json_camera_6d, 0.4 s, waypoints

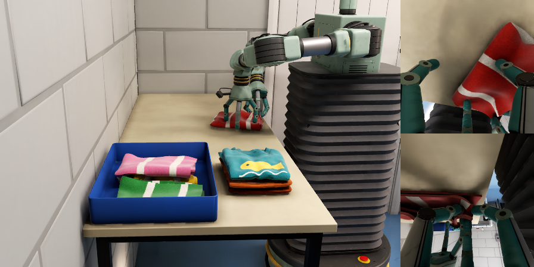R 245 -83 1756, -4 92 -40, 83 -20 -52, 21, tips 0 -21 144, 15 9 143, -15 9 143. L 158 -50 1646, -1 95 31, -74 -22 63, 116, tips 0 66 147, 57 -33 146, -57 -33 147. Base. Camera 506, 1 -95 -31
{"right": {"position": [0.245, -0.083, 1.756], "rotation": [0.557, 0.352, 0.752, 0.830, -0.196, -0.523], "gripper": 0.021, "thumb": [0.000, -0.021, 0.144], "index": [0.015, 0.009, 0.143], "middle": [-0.015, 0.009, 0.143]}, "left": {"position": [0.158, -0.050, 1.646], "rotation": [-0.667, 0.225, -0.710, -0.745, -0.217, 0.631], "gripper": 0.116, "thumb": [0.000, 0.066, 0.147], "index": [0.057, -0.033, 0.146], "middle": [-0.057, -0.033, 0.147]}, "base": [0.000, 0.000, 0.000]}

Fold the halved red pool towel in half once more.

{"right": {"position": [0.246, -0.085, 1.759], "rotation": [0.557, 0.352, 0.752, 0.830, -0.196, -0.523], "gripper": 0.023, "thumb": [0.000, -0.021, 0.145], "index": [0.017, 0.010, 0.145], "middle": [-0.017, 0.010, 0.145]}, "left": {"position": [0.158, -0.050, 1.646], "rotation": [-0.667, 0.225, -0.710, -0.745, -0.217, 0.631], "gripper": 0.116, "thumb": [0.000, 0.066, 0.147], "index": [0.058, -0.033, 0.147], "middle": [-0.058, -0.033, 0.147]}, "base": [0.000, 0.000, 0.000]}
